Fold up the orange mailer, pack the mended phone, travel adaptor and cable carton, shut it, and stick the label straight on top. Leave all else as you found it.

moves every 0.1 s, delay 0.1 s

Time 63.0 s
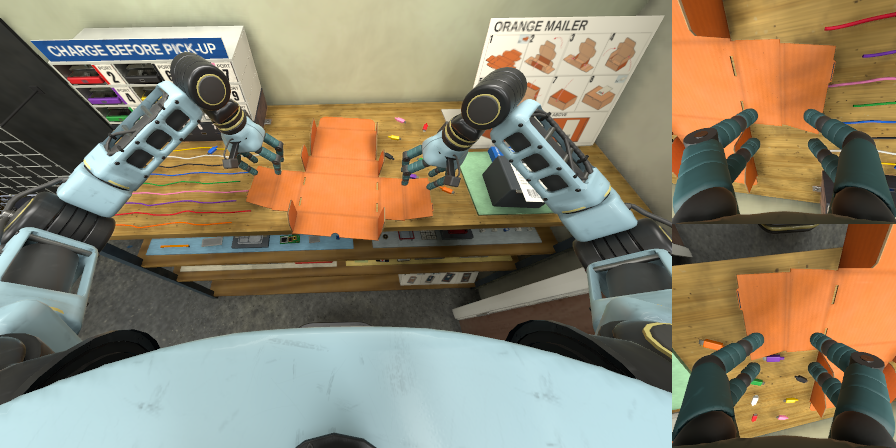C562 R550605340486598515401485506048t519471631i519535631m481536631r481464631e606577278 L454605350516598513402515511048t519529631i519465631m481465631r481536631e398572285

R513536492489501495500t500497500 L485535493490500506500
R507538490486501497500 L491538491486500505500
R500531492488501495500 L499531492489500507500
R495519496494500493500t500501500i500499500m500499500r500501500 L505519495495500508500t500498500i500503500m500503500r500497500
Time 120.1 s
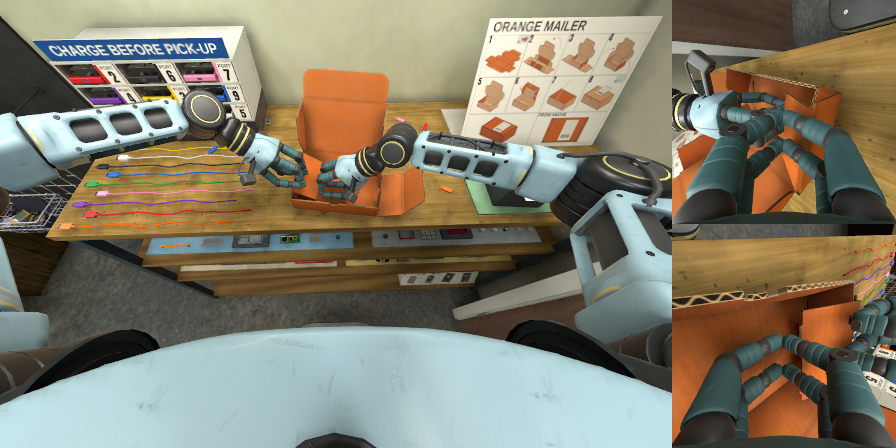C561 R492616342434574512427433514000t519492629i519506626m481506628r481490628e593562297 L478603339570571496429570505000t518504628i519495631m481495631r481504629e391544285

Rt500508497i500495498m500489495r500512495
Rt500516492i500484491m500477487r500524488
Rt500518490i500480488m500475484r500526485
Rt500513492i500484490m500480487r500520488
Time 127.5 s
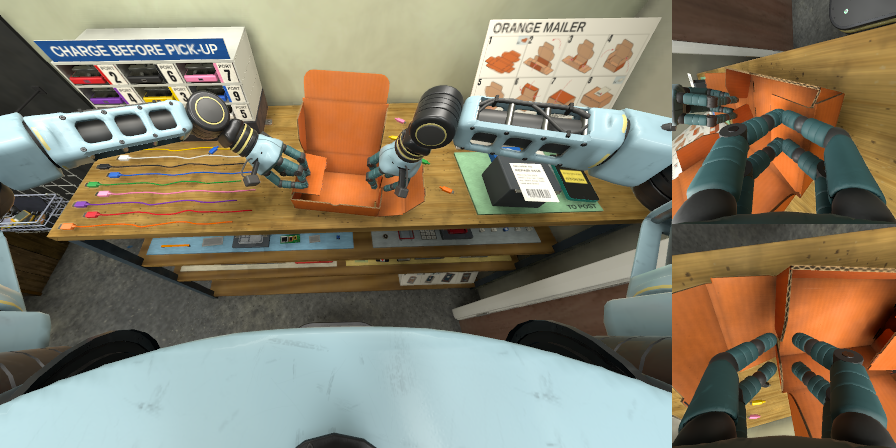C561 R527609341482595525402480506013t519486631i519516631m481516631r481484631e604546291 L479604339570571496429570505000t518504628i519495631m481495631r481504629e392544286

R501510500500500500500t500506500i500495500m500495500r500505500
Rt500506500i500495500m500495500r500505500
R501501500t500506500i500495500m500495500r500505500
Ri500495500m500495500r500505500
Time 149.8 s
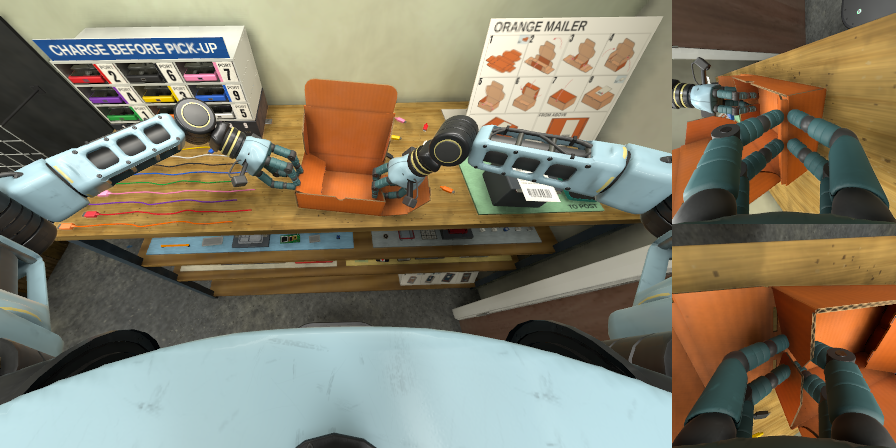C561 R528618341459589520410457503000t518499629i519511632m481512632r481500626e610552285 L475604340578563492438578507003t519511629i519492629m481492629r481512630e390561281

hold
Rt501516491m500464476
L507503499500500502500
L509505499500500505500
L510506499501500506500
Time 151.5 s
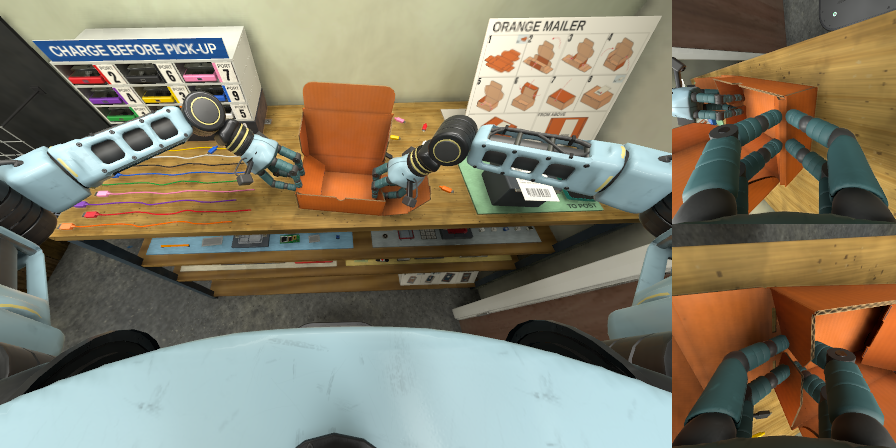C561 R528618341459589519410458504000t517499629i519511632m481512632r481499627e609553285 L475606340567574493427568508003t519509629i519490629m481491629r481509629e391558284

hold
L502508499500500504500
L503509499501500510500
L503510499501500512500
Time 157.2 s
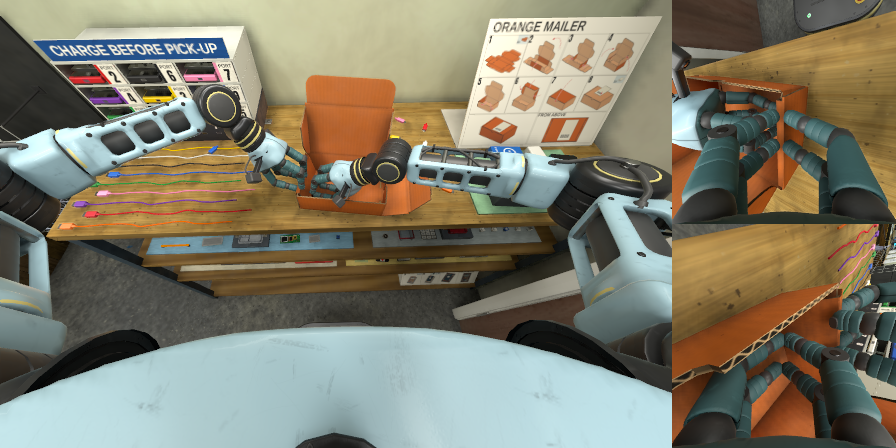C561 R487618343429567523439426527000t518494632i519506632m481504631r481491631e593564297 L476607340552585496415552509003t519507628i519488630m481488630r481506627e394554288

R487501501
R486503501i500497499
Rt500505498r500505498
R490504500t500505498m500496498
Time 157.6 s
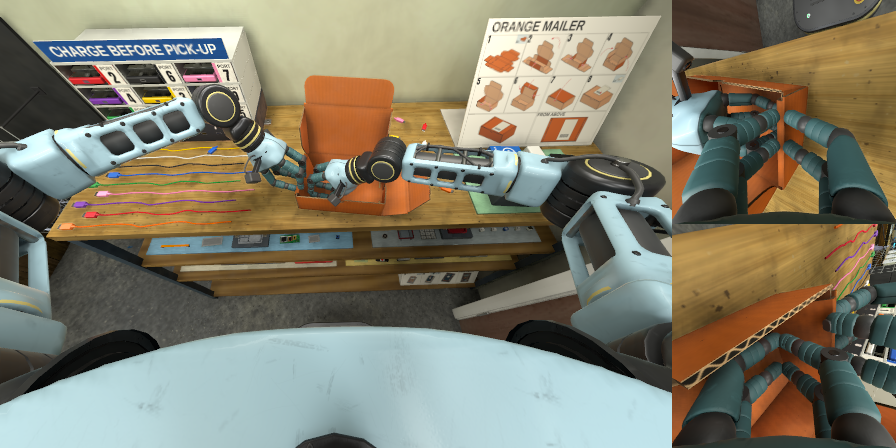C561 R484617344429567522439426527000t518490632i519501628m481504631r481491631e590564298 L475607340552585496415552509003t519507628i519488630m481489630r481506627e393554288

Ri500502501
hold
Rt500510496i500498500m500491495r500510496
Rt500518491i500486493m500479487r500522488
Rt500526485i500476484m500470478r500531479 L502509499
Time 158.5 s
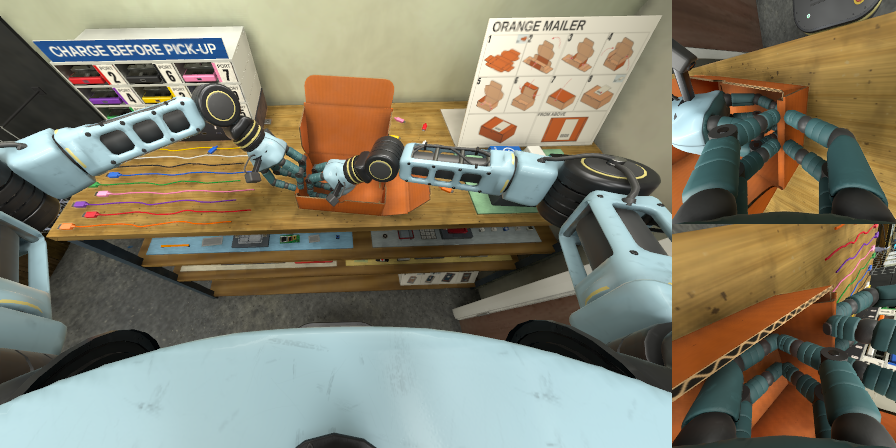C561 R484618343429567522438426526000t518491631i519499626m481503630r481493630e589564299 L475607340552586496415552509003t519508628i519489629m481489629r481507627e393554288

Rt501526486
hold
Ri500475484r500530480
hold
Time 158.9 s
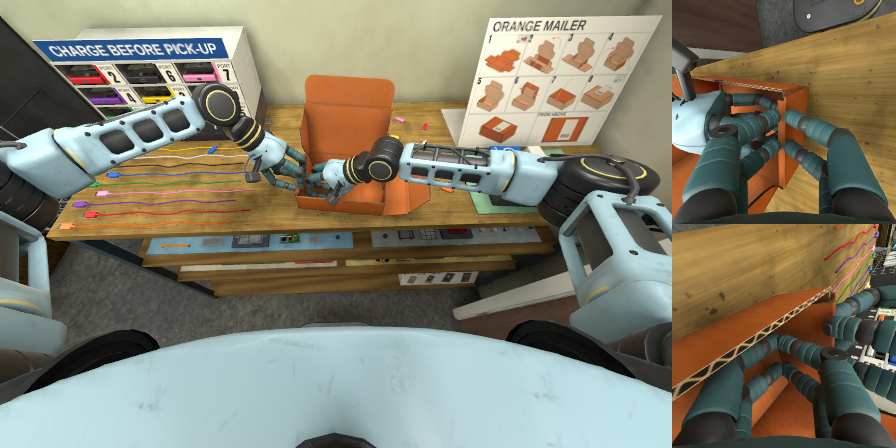C561 R483618343429567522438426526000t518491631i519499626m481503630r481493630e589564299 L475607340552586495415552509002t519508628i519489629m481490629r481507628e393554288

hold
L501505499e503498503
L501503499
hold
Lt500485492i500527484m500527484r500475485
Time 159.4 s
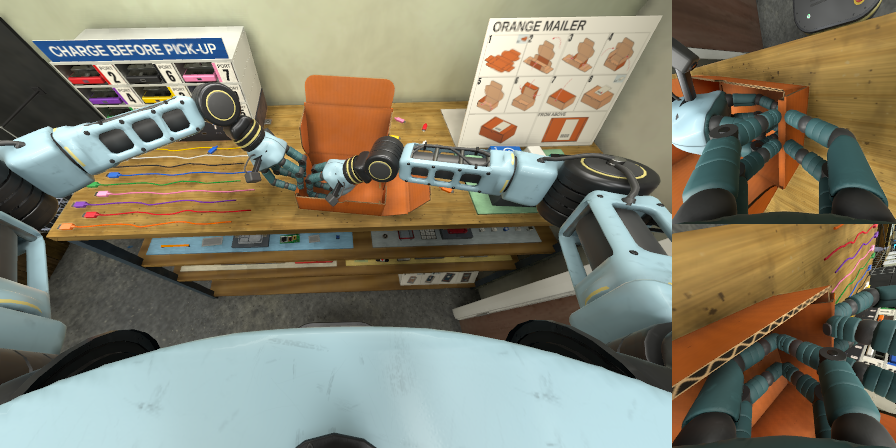C561 R483617343429567522438426526000t518491632i519499627m481503630r481493630e589564298 L475607340552586495415552509002t519508628i519490629m481490629r481508628e393553288

Lt500489495i500520489m500520490r500480489
Lt500493497i500514493m500514494r500485493
Lt500497499i500508497m500508497r500491496
Lt500500501i500502499m500502499r500497499
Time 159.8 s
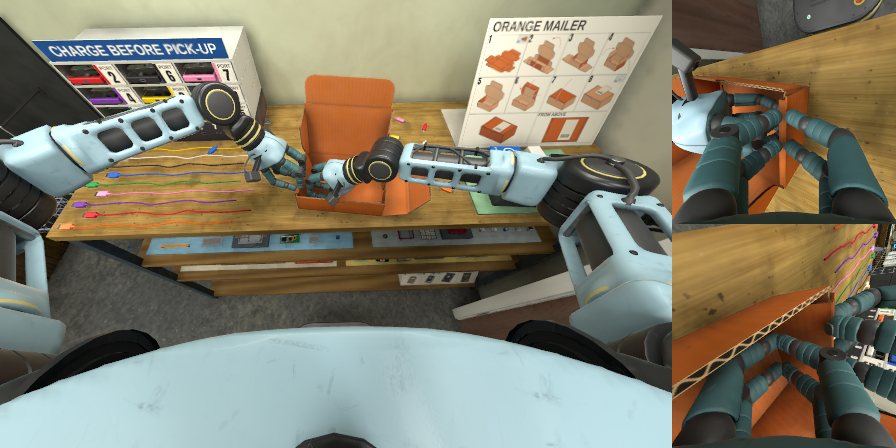C561 R483618343429567522438426527000t518491632i519499627m481503630r481493630e589564298 L475606340552585495415552509002t519509629i519491629m481491629r481508628e393553288

hold
Rt500527486i500476485m500471480r500529481
Rt500523489i500481490m500476485r500523486 Lt500499499i500504499m500504499
Rt500521490i500484491m500479487r500522487
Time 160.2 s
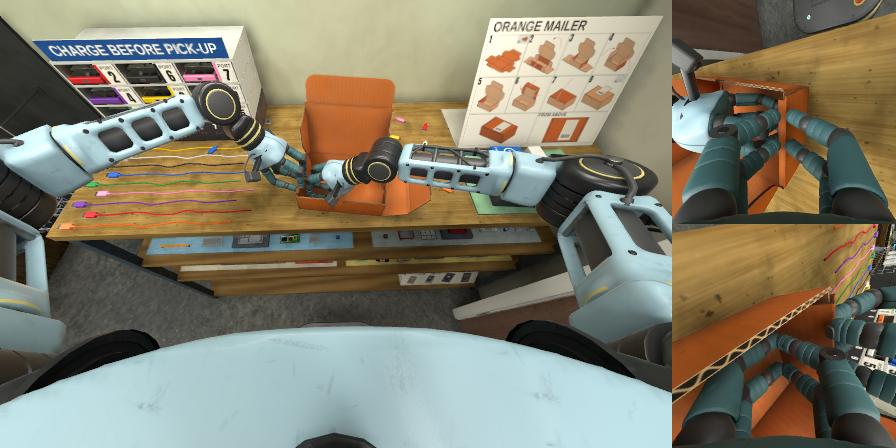C561 R483618343429567522439426527000t518491632i519499627m481503630r481493630e589564298 L475606339552585495415552509005t519510630i519489629m481489629r481509629e394553288

Rt500522489i500482490m500477486r500523487
R497501500i500481489m500476485r500524486
R494501500t500523488i500480488m500475484r500525485
R490500501t500524487i500479487m500474483r500526484
R490500501t500525487i500478486m500473482r500527483
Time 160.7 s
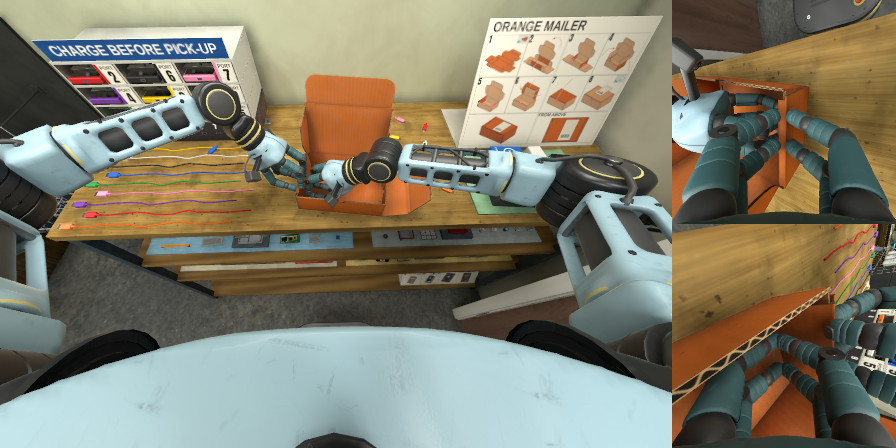C561 R483618343429567522439426527000t518491633i519499628m481503630r481493631e589565298 L475606339552585495415552509005t519510629i519489630m481489630r481509629e394553288

R492500500t500523487i500481487m500475483r500525484
Rt500517492i500490494m500484491r500516491
Rt500510496i500500499m500494497r500506497
Rt500507497i500504501m500499498r500502498
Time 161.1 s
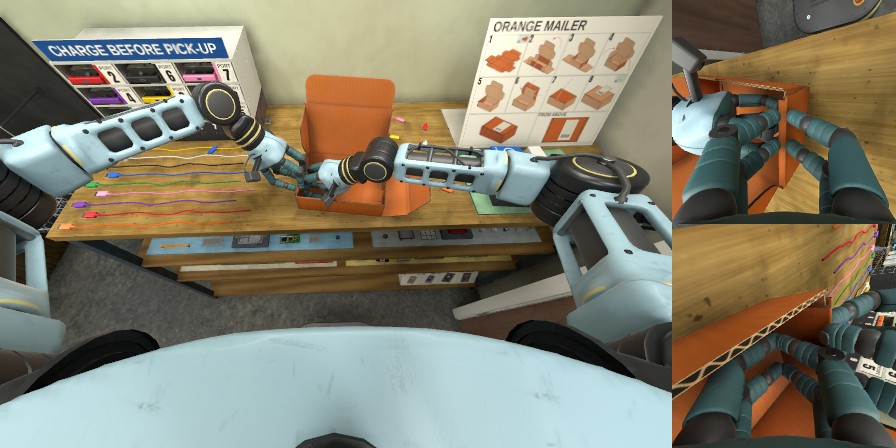C562 R481618343429567522438426527000t518490633i519498627m481503630r481492631e587565299 L475606339552586495415552509005t519510629i519489630m481489630r481509629e394553287

Rt500506497r500502498
Ri500504502 L501505499500501498500i500503500r500495499
Ri500505502 L500506499499501492500
R497500499t500506498 L499508499499500488500
R498501499 L499512499498500489500
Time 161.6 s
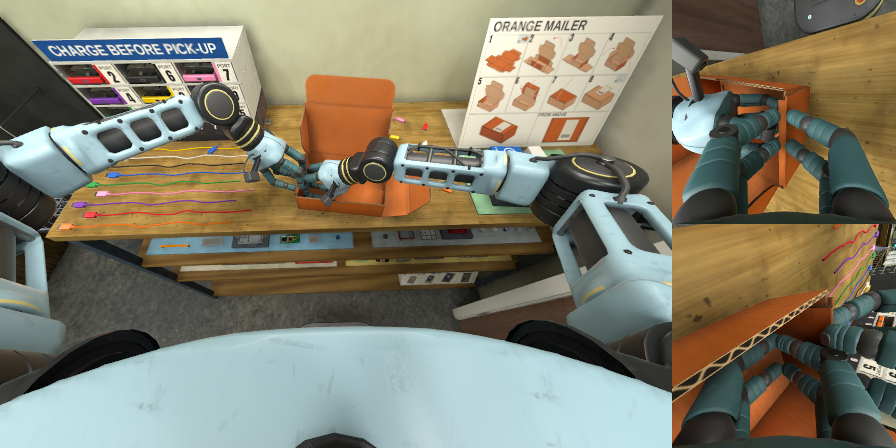C562 R481618343429567522438426527000t518489632i519499626m481504630r481491630e587565299 L475607339554584495416554510005t519510629i519489630m481489630r481509629e393553287

R499501499t500505498i500505502 L499513499499500492500
Ri500505502 Li500508496m500508497r500498499
Rt500508497i500500501m500493498r500507498 Lt500499500i500511495m500511496r500498499
R498500500t500517492i500488494m500481490r500519490 Lt500498500i500513495m500513495r500497500
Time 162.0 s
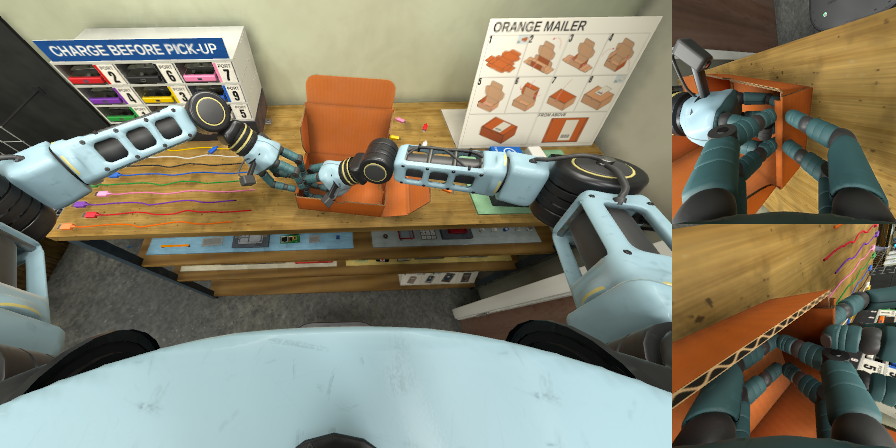C561 R481618343429567522438426527000t518490632i519500626m481504630r481491630e588565299 L475608340563578494423563509008t519509628i519485631m481485631r481506627e391557285

Rt501524487i500478486m500472481r500529482 Li500514495m500515495r500496500
Rt501525486i500477485m500471480r500530481 Lt500497499i500515494m500516494r500495499
L502509499499500500500i500517493m500517493r500493498
Rt500525486 L501507499498501493500t500496498i500518492m500519492
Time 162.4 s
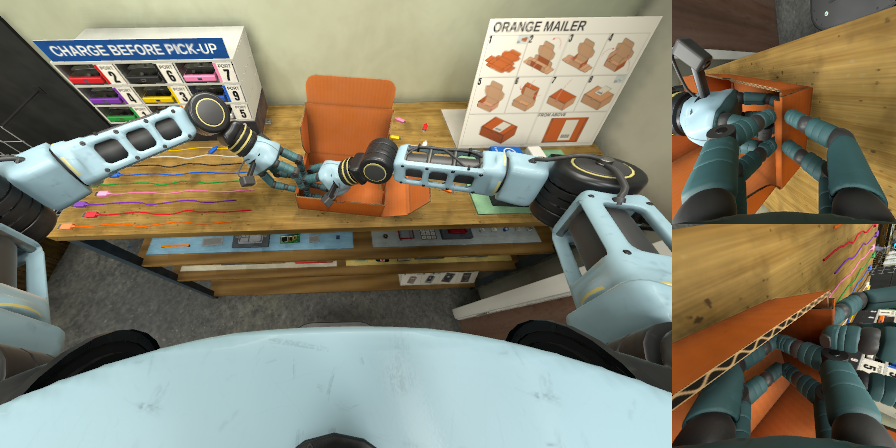C561 R481618343429567522439426527000t519491632i519499625m481503629r481493630e588565299 L475608340563577494423563509007t519508628i519485631m481485631r481506627e391557285

Ri500477486 L499506499497501485500t500495498i500519492m500520492r500491497
L499509499497501484500i500521491m500521491
Rt500523487i500480487m500474482r500527483 L500513499498500489500t500494497i500522490m500522490r500489495
Rt500517492i500488494m500483490r500518490 L501514498t500493497i500523489m500524489r500488495
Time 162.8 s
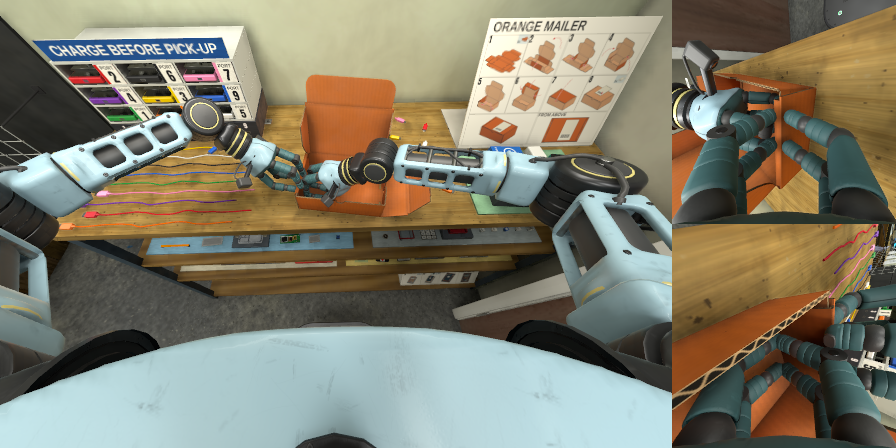C561 R481618343429567522439426527000t518491632i519498626m481502630r481493630e588565299 L474608340572569493432572508007t519507628i519485631m481485631r481506627e390560282

Rt500510496i500497499m500492496r500508496 Li500525488m500525488r500488495
Rt500505498i500504502m500499499r500501499 Lt500493498i500527487m500527487r500488495
Rt500505498i500505502m500500499r500501499 Lt500493498i500529486m500529486r500487495
Rt500509496i500500501m500495497r500506497 Lt500493497i500530485m500531485r500486494
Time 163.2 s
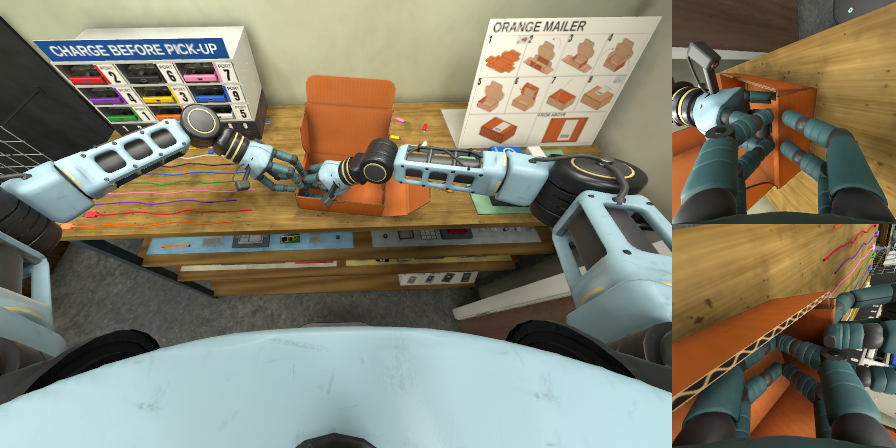C561 R481618343429567522439426527000t518490632i519499626m481503630r481491630e588565299 L474609340575566493435576508007t519505627i519483632m481483632r481504625e390562282

Rt500517492i500488494m500482490r500519490 Lt500492497i500531484m500532484r500486493
R504499500t500525486i500478486m500472481r500529482 L503510498t500492496i500532483m500533483r500485492
R516497498t500525485i500477485m500472480r500529481e513494495 L503508498t500491495i500534481m500534481r500484491
R528490496501501496500t500525485m500472480 L503507498t500490495m500535481r500483491
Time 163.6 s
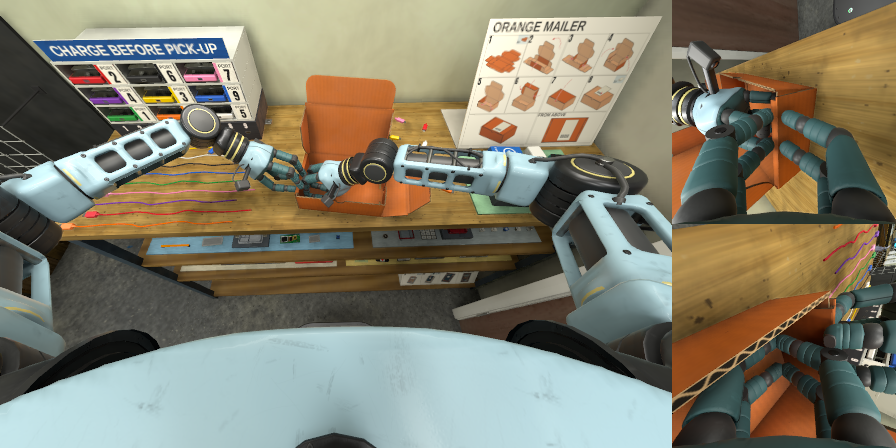C561 R481618343429567522439426527000t518491632i519499626m481503629r481493629e588565299 L474609340575566493435576508007t519505627i519482632m481482632r481503626e390562282

R536480492503503486500 L503506498i500536480m500536480r500482490
R532476491504504481500r500529482 Lt500489494i500536479m500537479r500481489
R521482493503503485500t500526486i500477485
Rm500472481
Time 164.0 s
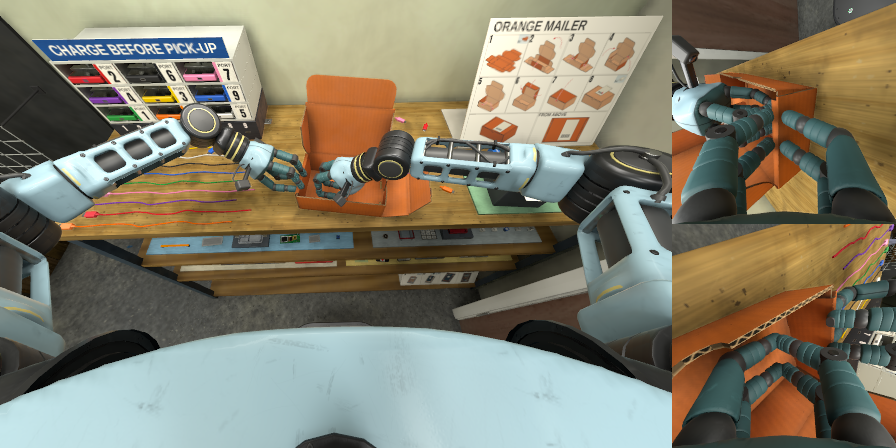C561 R491613341437574526431432526000t518491632i519499626m481503629r481493629e594559297 L474608340575566493435575507006t519505627i519483632m481483632r481503626e390562282

Rt501523487i500479487m500474483r500526484 L501507499499501500500
R502500500500500499500t501517491i500487493m500483490r500518490
R501500500t500510495i500496498m500492496r500508496
R502499499500500499500t500505498i500503501m500498499r500502499
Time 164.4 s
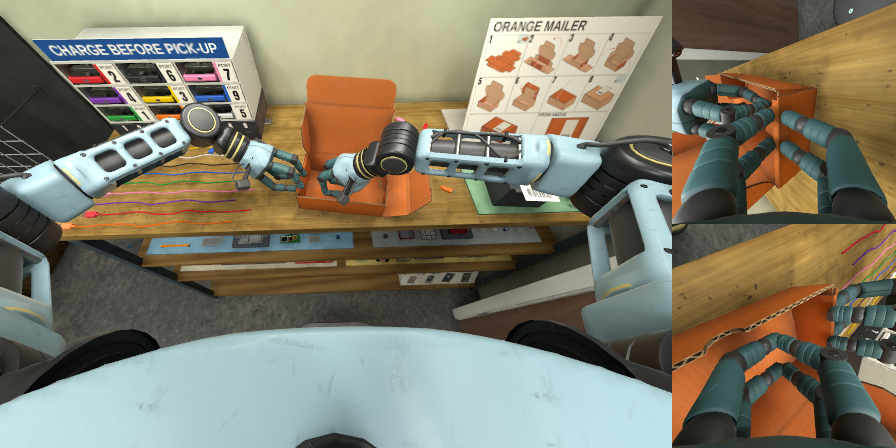C561 R494611340443577528427437526000t519491632i519499627m481503630r481493630e595556297 L474608340575565492435576508005t519504626i519483632m481484632r481504626e390562282

R513488495501499494500t500501499i500507502m500503500r500498500
R527477489501497488500t500493500i500515503m500511501r500492501
R541471485503496485500t500487500i500520503m500517501r500487501 L502508498
R550475485504495486500t500488500
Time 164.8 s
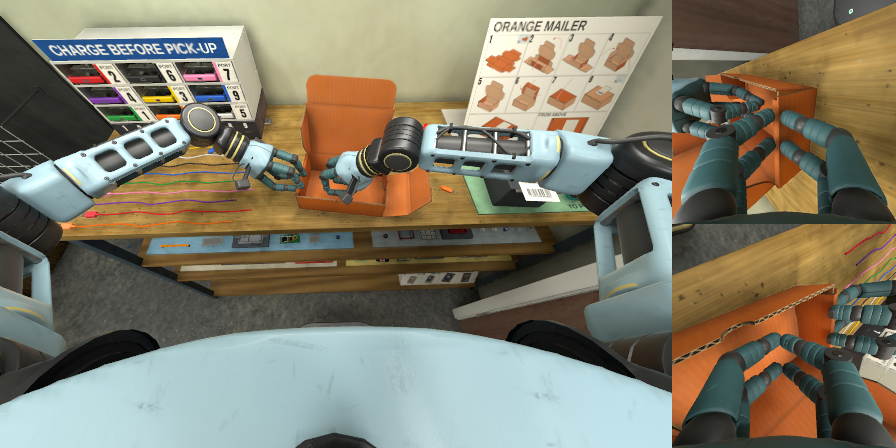C561 R497608339447580528423441525000t518490632i519506628m481507630r481490630e597553296 L474608340575565492435576508005t519504626i519484632m481484632r481504626e390562282

R555483490504494488500t500493499e534483472
R558491496504491491500t500499499i500503500m500503500r500498500e533489468
R557496502502489492500e529493469
R554499507500487493500r500501500e524497473
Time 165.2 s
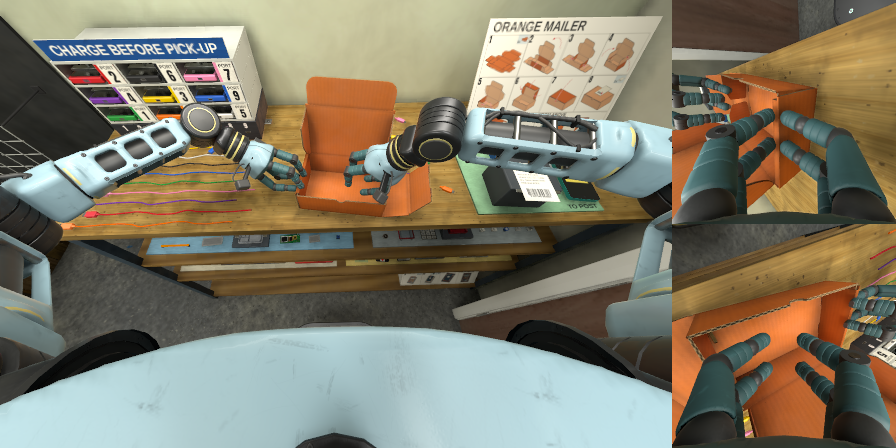C561 R515601336457585529414451517026t518478632i519521630m481521631r481479631e608547288 L474608340575565492435576508005t519504626i519484632m481484632r481504626e390562282

R540501511499488495500t500501500i500499501m500499500e514499484
R524504512498490498500e504501496
R511504510498493499500t500501500r500501500
Ri500499500m500499500
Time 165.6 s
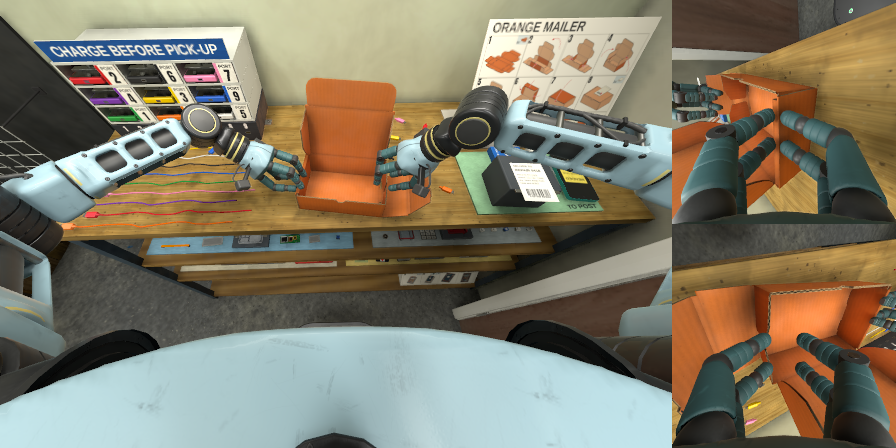C561 R529602338458588523410456505025t518479631i519521631m481520631r481480631e613547281 L474608340575565493435576508005t519504626i519484632m481484632r481504626e390562282

Rt500501500i500499500m500499500r500501500
Ri500499500
hold
hold
R501515500499501500500 Lt500491496i500533481m500534481r500482490
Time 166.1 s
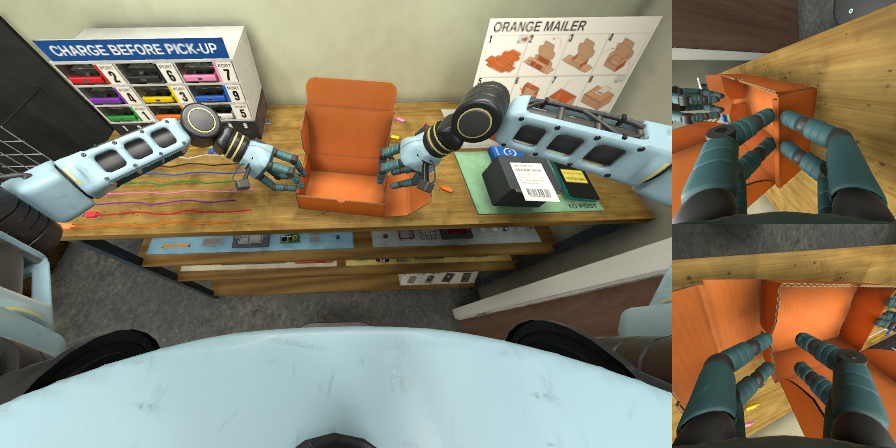C561 R530602340458588521410457502023t518481631i519520631m481519631r481481631e613547281 L474608340575565492435576508005t519504626i519484632m481484632r481504626e390562282

R502529500498501500500 Lt500493497i500531483m500531483r500484491
R502539500497501501500 Lt500494498i500529485m500529485r500486493
R502538501497500501500 Lt500495498i500528486m500528486r500487494
R502527500 Lt500496499i500527487m500527487r500488495
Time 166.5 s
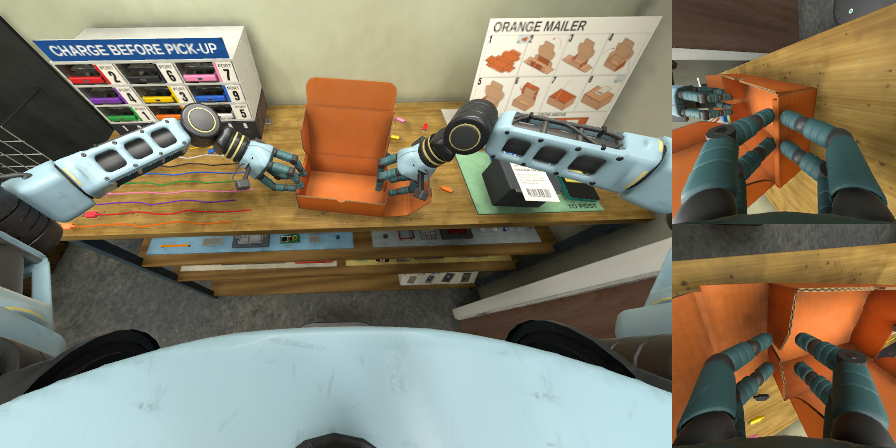C561 R531611340458589519410456504022t518481631i519519631m481519631r481481631e613549282 L474608340575565492435576508005t519504626i519483632m481484632r481504626e390562282

Li500526487r500489495
Lt500497499i500526488m500526487
R500502500t500505500i500495500m500495500r500505500 Lt500499500i500522490m500523490r500493497
Rt500505500 Lt500503502i500516494m500516494r500499500
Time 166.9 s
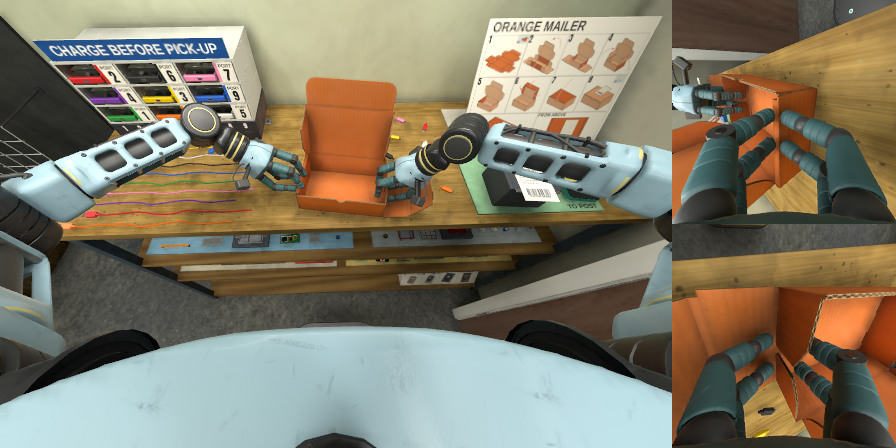C561 R531616340457589517410456504021t518482631i519519631m481519631r481481631e612552282 L474608340575565492435576508005t519504626i519483632m481483632r481504626e390562282

Rt500505500i500495500m500495500r500505500 Li500515494m500515494
Rt500505500i500495500m500495500r500505500
Rt500505500i500495500m500495500r500505500 Lr500500501
Rt500505500i500495500m500495500r500505500 Li500516494m500516494r500499501
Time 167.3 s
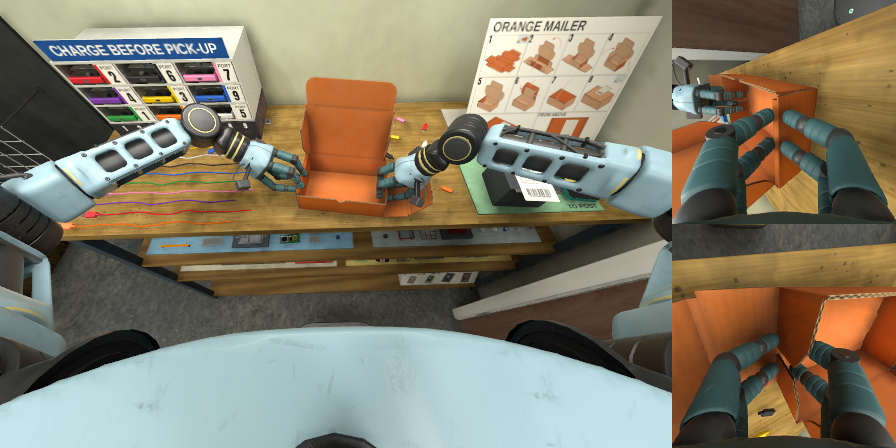C561 R531616340457589517410456504008t518488631i519513631m481513631r481487631e612552282 L474608340575565492435576508008t519506628i519483632m481483632r481504626e390562282

Rt500506500i500495500m500495500r500505500 Lt500499500i500517493m500518493r500498500
Rt500505500i500495500m500495500r500505500 Li500519493m500519492r500497500
Rt500502500i500498500m500499500r500501500 Lt500498499i500520491m500520491r500495499
Rt500506497i500490495m500492496r500508496 Lt500497499i500521491m500522491r500494499
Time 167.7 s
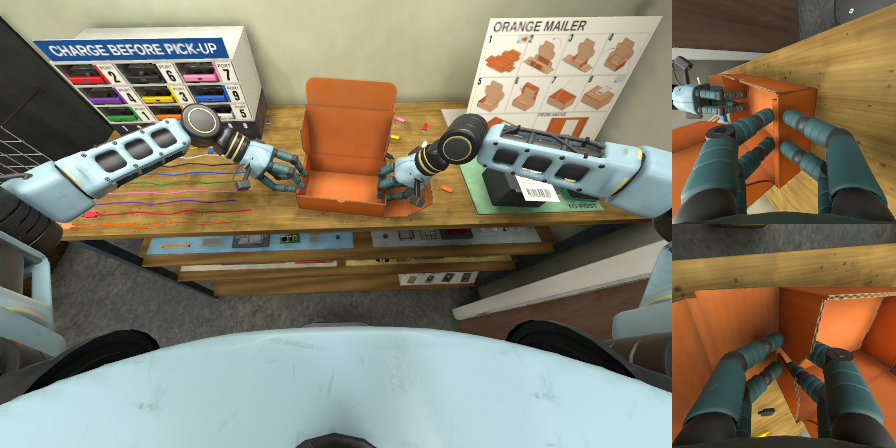C561 R531616340457589518410456504002t518493632i519511632m481509632r481491632e612552282 L474608340575565492435576508008t519506628i519483632m481483632r481504626e390562282

Rt500511494i500482491m500484492r500516492 Li500522490m500523490r500493498
Rt500514491i500478487m500479488r500521488 Lt500496498i500523489m500524489r500492497
Rt500513492m500480489r500520489 Lt500495498i500524489m500525489r500491497
Rt500512494r500519490
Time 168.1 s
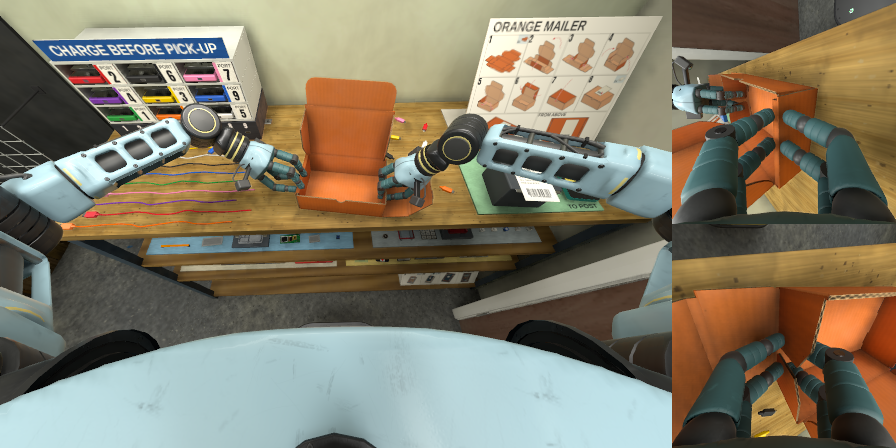C561 R531616340458589518410456504000t518494630i519509631m481508631r481493630e612552282 L474608340575565493435576508007t519506628i519483632m481483632r481504626e390562282

Ri500480489
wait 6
R500502500 L501506499
R500505500 L500505499
R500507500 Li500524489
R501508500
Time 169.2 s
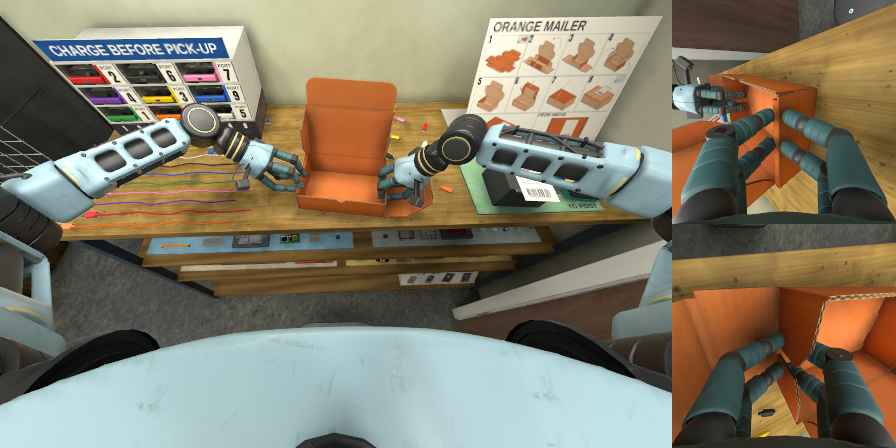C561 R531617340458589518410456504000t518494630i519509631m481508631r481493630e612552283 L474608340575565493435576508007t519506628i519483632m481484632r481504626e390562282

Li500523490m500523489
Lt500499500i500516494m500516493r500496499
R500506500i500479489r500517492 Lt500503501i500510496m500510496r500502501
Lr500501501
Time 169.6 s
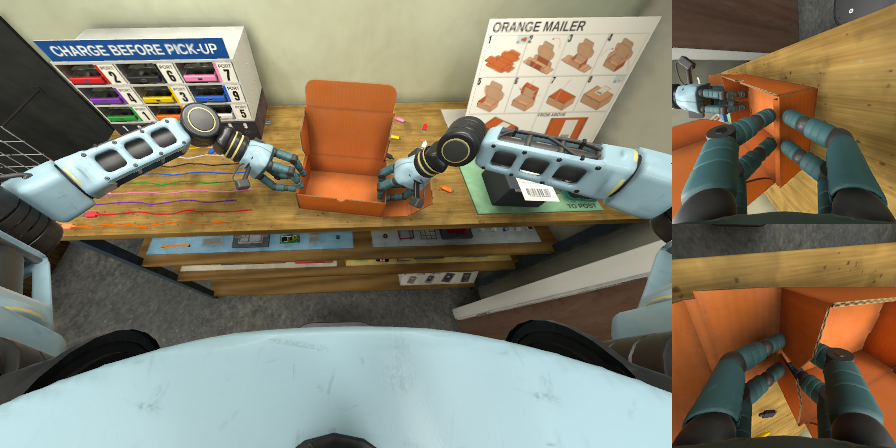C561 R531618340457589518410456504000t518495630i519509631m481508631r481494630e612553283 L474608340575565493435576508006t519506628i519484632m481484632r481504627e390562282

hold
Li500511496m500512496r500502502
Rt501516491i500470481m500471481r500523486 L500506499499501498500i500512496
Rt501518490i500468479m500469479r500525484 L500507498499501495500m500513495r500501501
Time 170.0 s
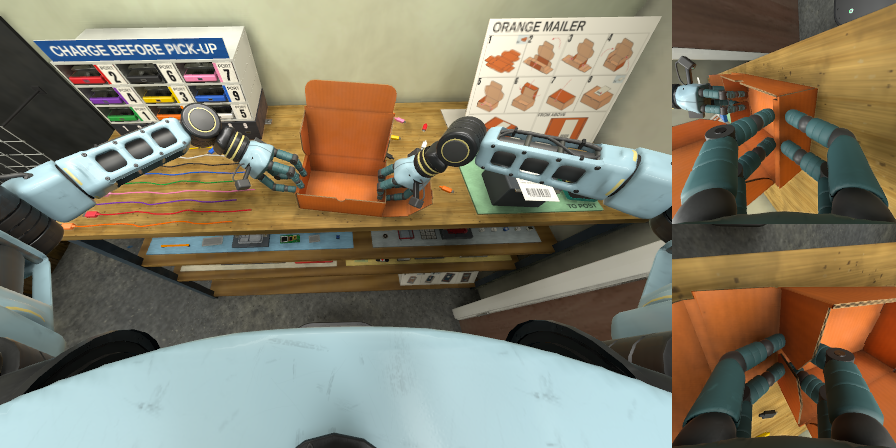C561 R531618340457589518410456504000t518495630i519509631m481508631r481494630e612553283 L474608340575565492435576508010t519509629i519483632m481483632r481504626e390562282

Rr500526484 L500509498498501493500i500513495
Ri500468478m500468478 L500512498499501494500
Rr500525484 L500513498499501496500r500501502
L501512498
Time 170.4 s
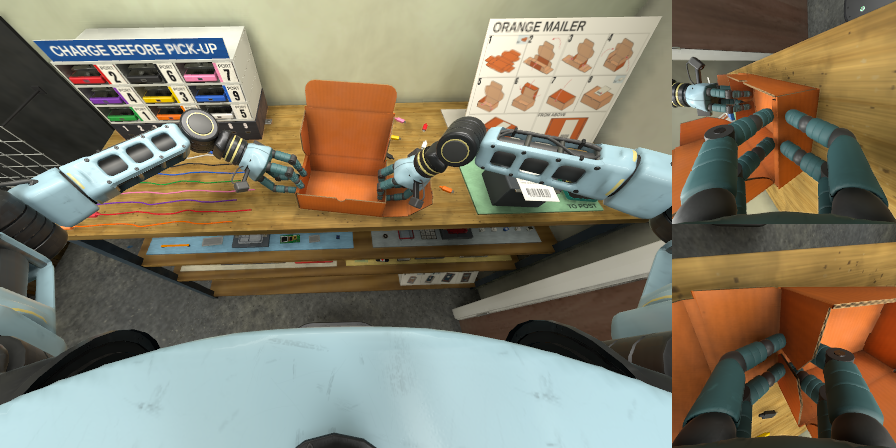C561 R531618340458589518410456504000t518495630i519509631m481508631r481495629e612553283 L474609340580559492441581507011t519509629i519482632m481482632r481503625e390564281

Lt500499500m500516495
Li500516495m500516495
hold
Li500517494m500518494r500503503
L501508498499501502500i500518494r500502503
L501499498499501505500t500503501i500513496m500513496r500507504e501491505
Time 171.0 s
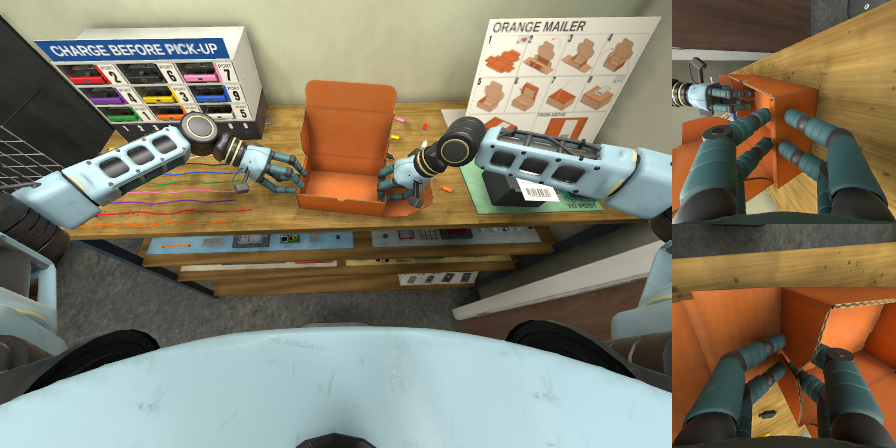C561 R531618340458589518410456504000t518495630i519509631m481508631r481495629e612553283 L474609340581558492443582508012t519508629i519480632m481480632r481502624e390565281

L502491499500501509500t500511502i500504498m500503498r500516506
L502489499503501511500t500515502i500496499m500496499r500521506
L502490500507500512500i500493499m500493499r500519504
Rt500517491m500468477r500524485 L502493500510499515500r500511502
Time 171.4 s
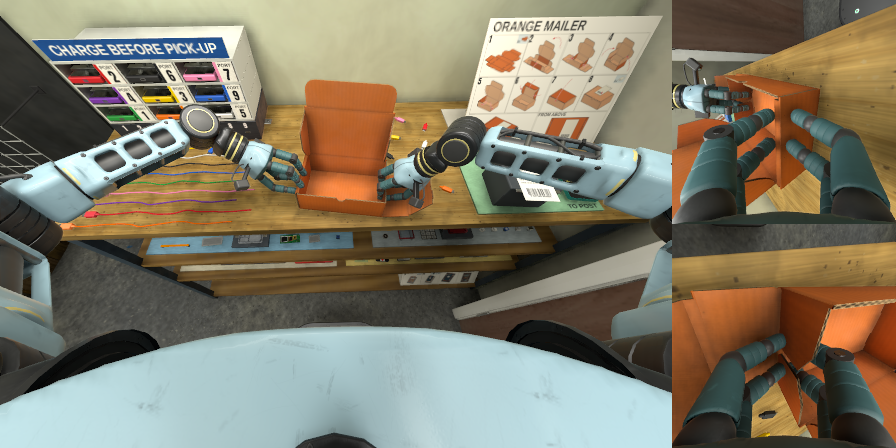C561 R531618340458589518410456504000t518495630i519509631m481508631r481495629e612552283 L475607340577564492437577508019t519517630i519482631m481482631r481514629e390561282

L503495501511499519500t500499500i500501500m500500499r500502501
L506498502510498522500t500498500i500502500m500502500r500498500
L508499504509498521500
L506500503507498515500
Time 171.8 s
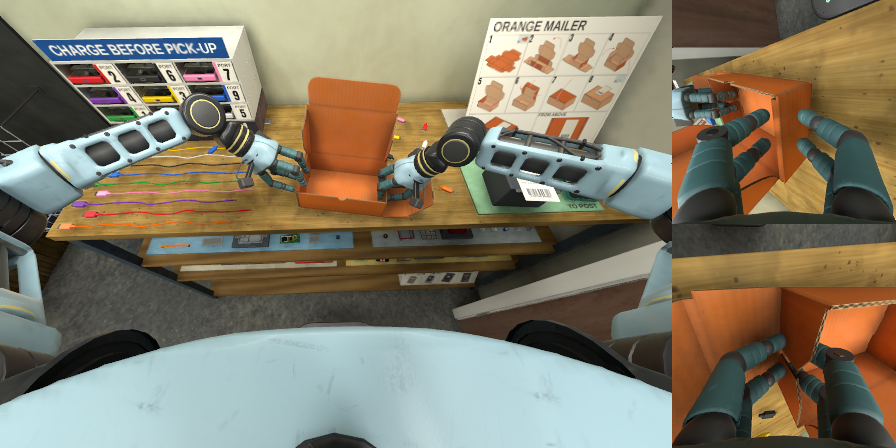C561 R531618340458589518410456504000t518495630i519509631m481508630r481495629e612552282 L475606340562578501423562516027t519521631i519478631m481478631r481523631e390556283

hold
hold
L500501500500500501500
hold
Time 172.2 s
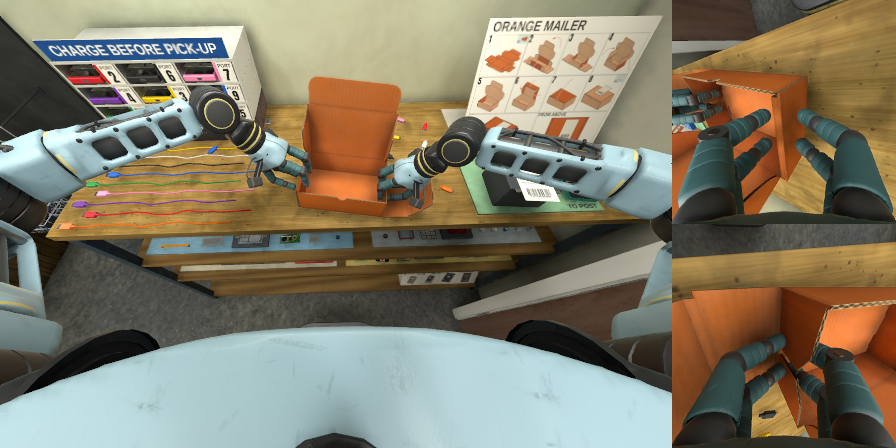C561 R531618340457589518410456504000t518495630i519509631m481508630r481495629e612553282 L476606341552585507415550517027t519521631i519478631m481479631r481521631e392553286

hold
Ri500467477r500524486 L503503503505498510500
L505507507510496520500t500496500i500504500m500504500r500495500
L507510509514494527500e526480523
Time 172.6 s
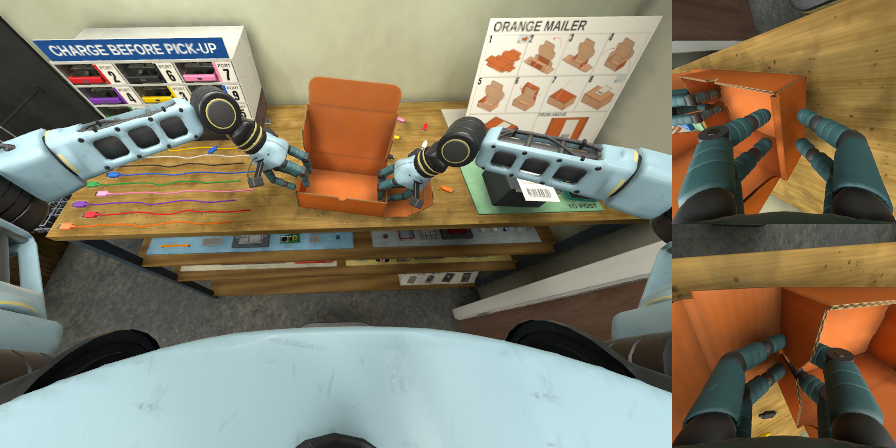C561 R531618340457589518410456504000t518495630i519509631m481508630r481495629e612553282 L476606341549587508414547518027t519521631i519478631m481479631r481521631e393552286

L506512509514493528500t500496500i500504500m500504500r500495500
L504508506511495521500t500496500i500504500m500504500r500495500
L502504503t500496500i500504500m500504500r500495500
Lt500496500i500504500m500504500r500495500
